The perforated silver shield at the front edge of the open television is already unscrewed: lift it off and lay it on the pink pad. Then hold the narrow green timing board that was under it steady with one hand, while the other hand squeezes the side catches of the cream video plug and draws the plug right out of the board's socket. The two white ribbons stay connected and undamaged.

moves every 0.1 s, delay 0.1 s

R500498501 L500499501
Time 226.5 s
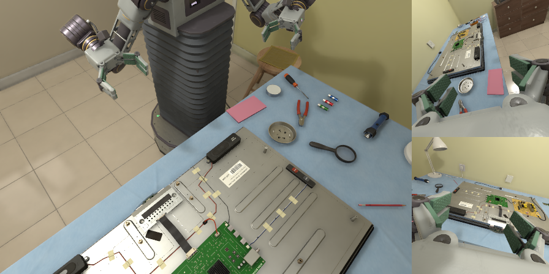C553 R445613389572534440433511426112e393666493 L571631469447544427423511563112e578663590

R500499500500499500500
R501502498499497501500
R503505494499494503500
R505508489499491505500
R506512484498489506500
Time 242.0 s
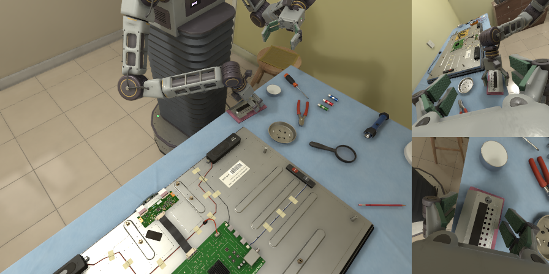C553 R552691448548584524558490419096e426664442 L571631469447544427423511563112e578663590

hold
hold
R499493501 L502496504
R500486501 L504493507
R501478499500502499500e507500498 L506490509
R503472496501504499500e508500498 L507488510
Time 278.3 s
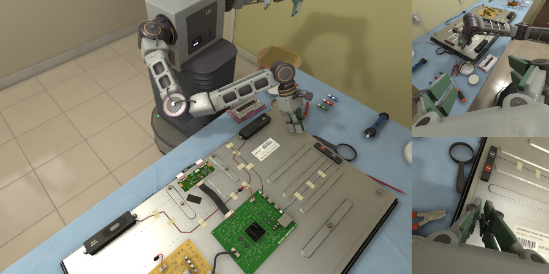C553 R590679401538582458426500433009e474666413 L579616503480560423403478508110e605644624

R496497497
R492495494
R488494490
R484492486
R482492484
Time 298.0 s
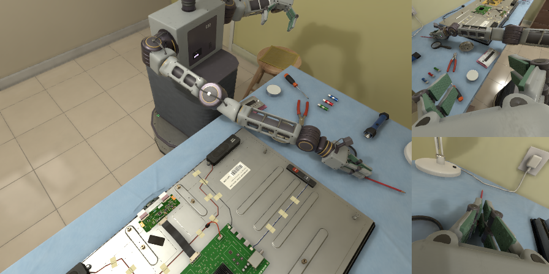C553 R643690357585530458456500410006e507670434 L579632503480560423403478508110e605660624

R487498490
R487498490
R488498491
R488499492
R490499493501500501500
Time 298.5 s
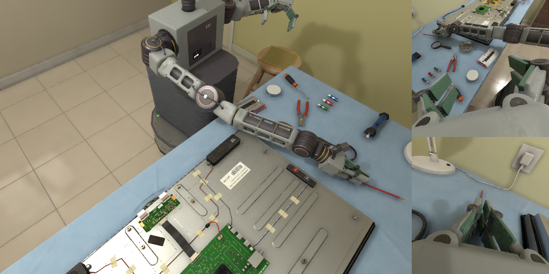C553 R638690351586530458456500410006e504670431 L579632503480560423403478508110e605660624

R492500496
R495498500
hold
hold
hold
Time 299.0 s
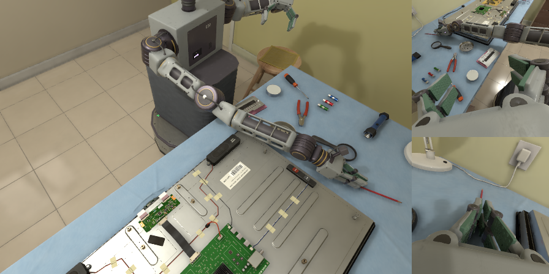C553 R636691348585531458456500410006e504670430 L579632503480560423403478508110e605660624

hold
hold
R496498503
hold
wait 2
R497498502500500500512
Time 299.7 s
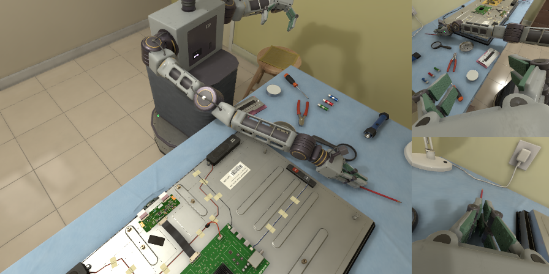C553 R635691348585531458456500410006e503670430 L579632503480560423403478508110e605660624

hold
hold
hold
hold
R496498501500501499500
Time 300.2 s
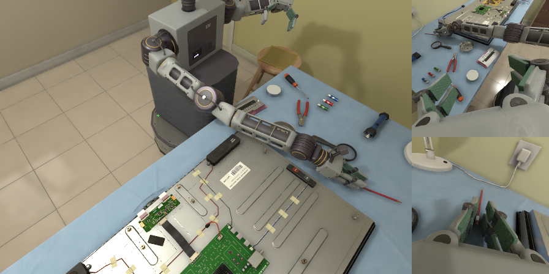C553 R635691348585531458456500410018e503670430 L579632503480560423403478508110e605660624

R496498500499502499500
R495498499499503500500
R494498497500504500500
R492498495500505500500
R491498494500507500500
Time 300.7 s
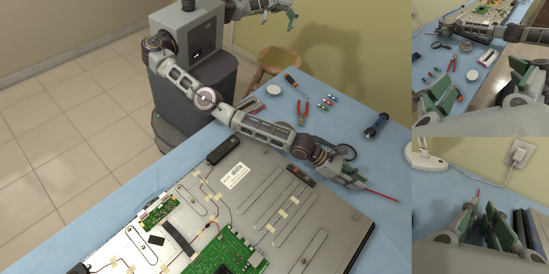C553 R634691347583531454451500413018e502671429 L579632503480560423403478508110e605660624

R491498493500508500500
R492498493500507499500
R492498493500507499500
R492498493500508500500
R492498494500508500500
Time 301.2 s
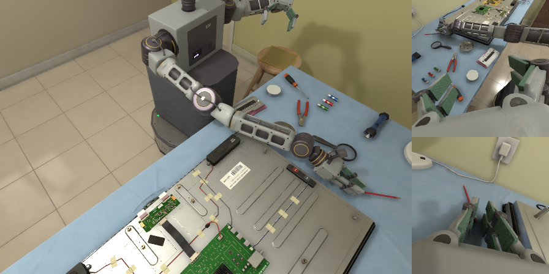C553 R631691342576531443440500420018e501672428 L579632503480560423403478508110e605660624

R493497494499507500500
R493498494499506500500
R493498496500505499500
R494499498500503500500
R496498499500502500500e506492505
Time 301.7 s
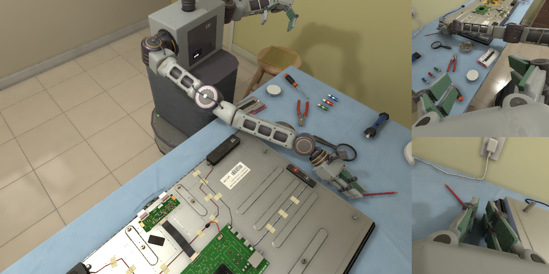C553 R629691338569530434431500428018e503670430 L579632503480560423403478508110e605660624

Re505492504
hold
hold
hold
hold
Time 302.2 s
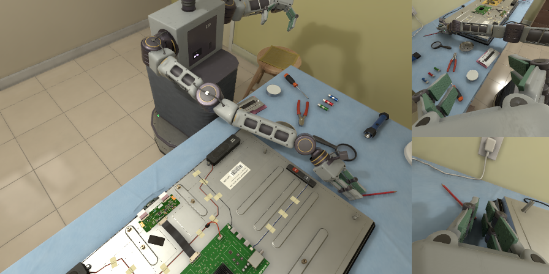C553 R629690338568530433430500429018e504668431 L579632503480560423403478508110e605660624

R496494502
R495489503
R494485504e492498491
R494482505501500501507e491492491
R494475505502499503500e495482491
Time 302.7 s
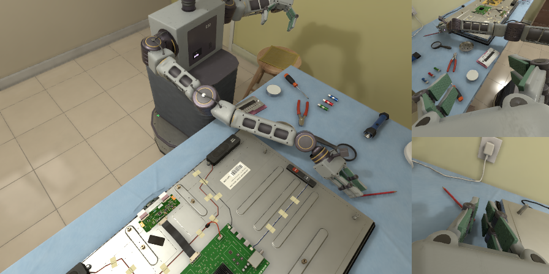C553 R628686339568530433430500429018e501669427 L579632503480560423403478508110e605660624

R493471506504499504515
R491466507505499505500
R488466510506499506518
R482466514507499507500
R474469518508499508531
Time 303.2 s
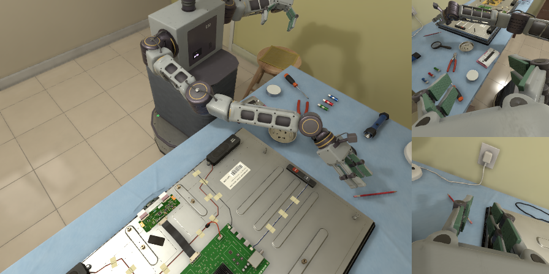C553 R623670343566542437431499427050e495660421 L579632503480560423403478508110e605660624

R469471521508499508500
R466473523507499508533
R464473524508498507500
R465474523508498507526
R469477520507499507500
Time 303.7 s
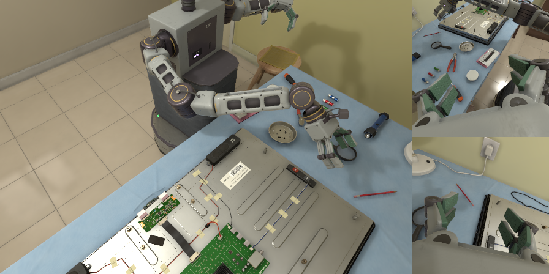C553 R606655355560559446433500425096e480654412 L579632503480560423403478508110e605660624

R474480517506500506511
R482487512504500505500
R489491507503500503500
R495495503
hold
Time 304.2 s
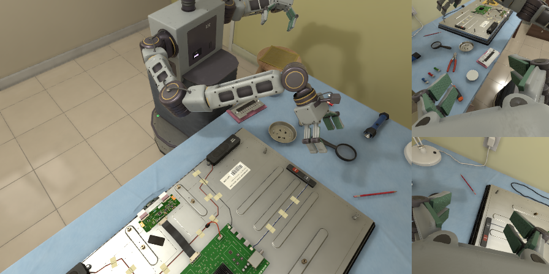C553 R595647362555568452434500425112e474650409 L579632503480560423403478508110e605660624

R499499500
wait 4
R500499499
R501499499
hold
hold
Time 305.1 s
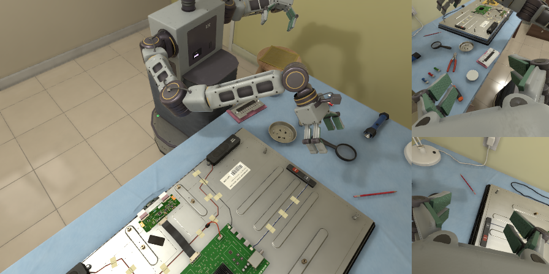C553 R596647361555568452434500425112e475649409 L579632503480560423403478508110e605660624

hold
hold
hold
hold
hold
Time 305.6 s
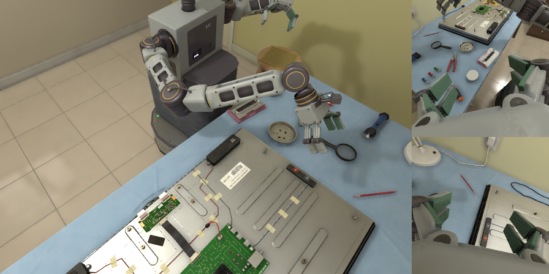C553 R596647361555568452434500425112e475649410 L579632503480560423403478508110e605660624

hold
hold
hold
hold
hold
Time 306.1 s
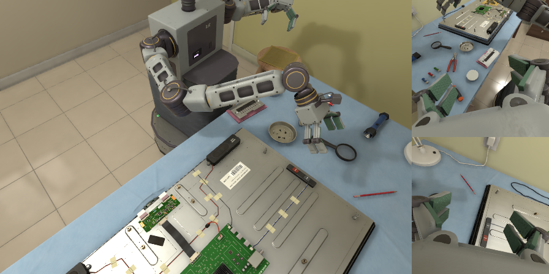C553 R596647361555568452434500425112e475649410 L579632503480560423403478508110e605660624

done
